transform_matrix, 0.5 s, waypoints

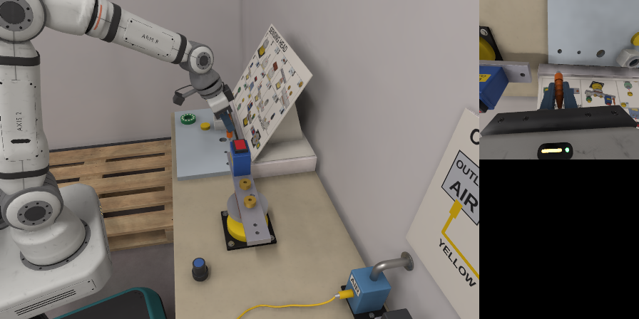R 571 64 146, 34 -3 -94, 10 99 0, 14. Camera 267 -687 673, 32 71 -63, 91 -42 -2
matrix: -0.933 0.103 0.344 0.571 0.098 0.995 -0.031 0.064 -0.345 0.005 -0.939 0.146; gripper: 0.014

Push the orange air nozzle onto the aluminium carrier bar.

matrix: -0.933 0.105 0.344 0.558 0.099 0.995 -0.036 -0.013 -0.346 0.001 -0.938 0.167; gripper: 0.000
